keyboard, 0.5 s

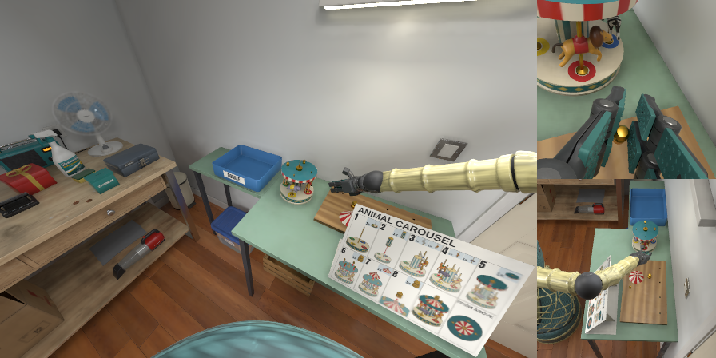R 334 591 686, -34 67 66, 89 0 46, 15. Camera 711, 0 62 78, 100 0 0

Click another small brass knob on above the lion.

> a49 r93 w23 e7 x15
